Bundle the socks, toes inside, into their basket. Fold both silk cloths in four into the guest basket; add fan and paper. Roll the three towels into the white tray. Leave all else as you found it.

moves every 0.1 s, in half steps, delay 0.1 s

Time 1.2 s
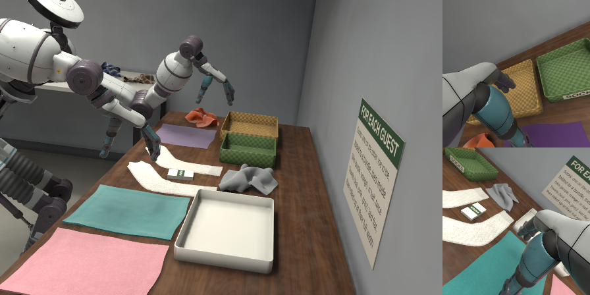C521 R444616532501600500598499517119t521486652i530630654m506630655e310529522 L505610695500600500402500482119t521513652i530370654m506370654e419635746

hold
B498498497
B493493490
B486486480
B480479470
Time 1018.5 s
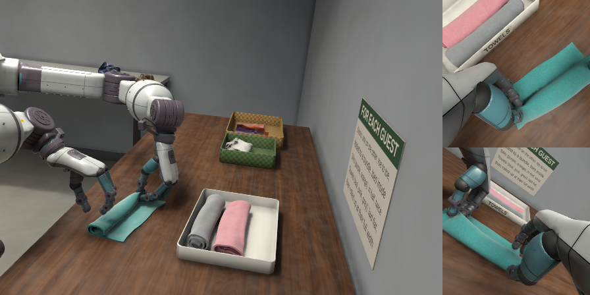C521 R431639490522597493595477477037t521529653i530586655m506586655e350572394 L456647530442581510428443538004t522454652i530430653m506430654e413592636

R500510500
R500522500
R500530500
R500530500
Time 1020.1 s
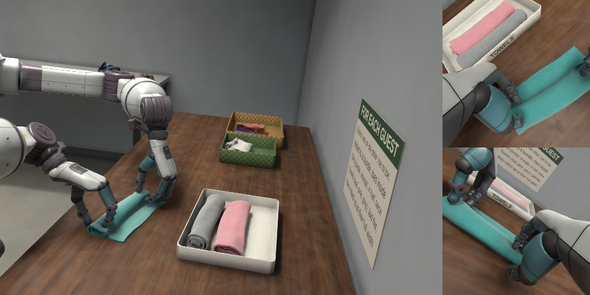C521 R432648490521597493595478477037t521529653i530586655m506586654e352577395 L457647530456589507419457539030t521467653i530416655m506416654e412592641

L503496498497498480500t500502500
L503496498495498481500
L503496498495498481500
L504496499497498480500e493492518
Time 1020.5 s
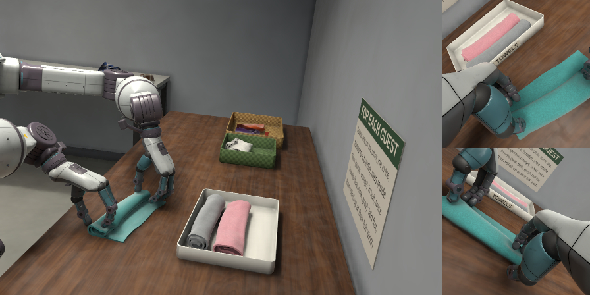C521 R432649490521597493595478477037t521529653i530586655m506586654e352577395 L458646530469595504413470539037t521471653i530413654m506413655e410592645

Ri499500500 L503498498498500481500
L503496498500500480500
L503496498500500480500
L504496499499500478500
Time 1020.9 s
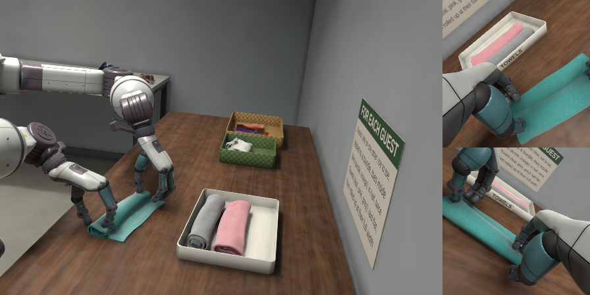C521 R432649490521597493595478477037t521529653i529586655m506586654e352577395 L460645529484599502409484539037t521471653i530413654m506413655e409591648

L504498499497500480500
Ri501500500 L503498498498500481500
L503498498499500488500
hold
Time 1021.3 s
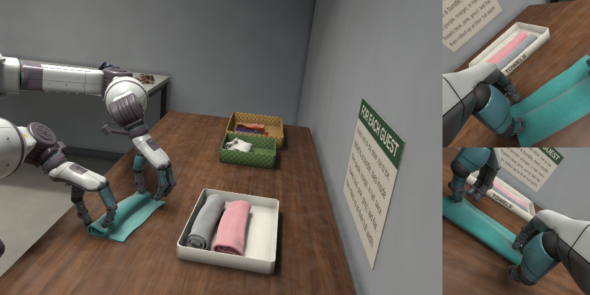C521 R432649490521597493595478477037t521529653i530586655m506586654e352577395 L461645529496600501408496539037t521471653i530413654m506413655e408591650

hold
hold
L498488501500500497500
L497476500499500496500
L499468498499500496500
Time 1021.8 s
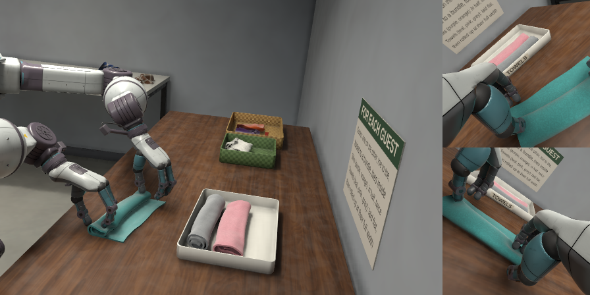C521 R432649490521597493595478477037t521529653i530586655m506586654e352577395 L461643529498600501408498539037t521471653i530413654m506413655e408591650

L498472501499500496500e498484507
L485478507497500490500e492488516
L469486512495500484500e485496529
L458492514494500482500
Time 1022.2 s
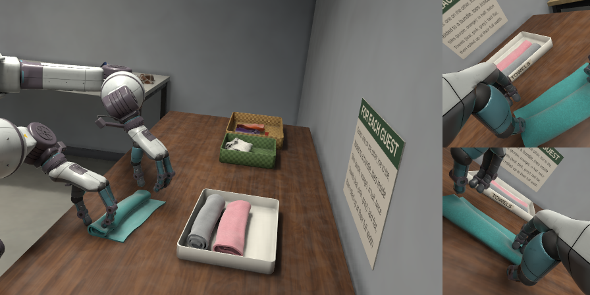C521 R432649490521597493595478477037t521529653i530586654m506586654e352577395 L458638530505600499408505539037t521471653i530413654m506413655e406589654

L458492514494500482500
L460502513495500486500
L461510512496500488500
L461514512497500490500
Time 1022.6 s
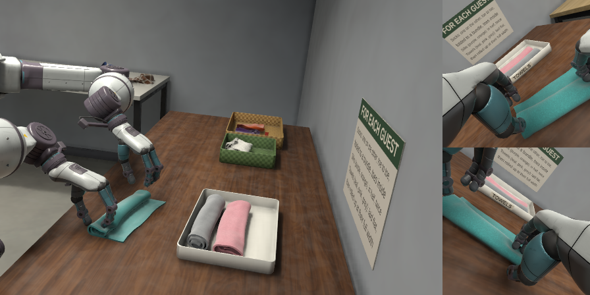C521 R432649490521597493595478477037t521529653i530586654m506586654e352577395 L450637532516599494409517538037t521471653i530413654m506413655e402592661

L461514512497500490500e484514522
L476508508e491502514
Ri499499500
L499502498500500500500
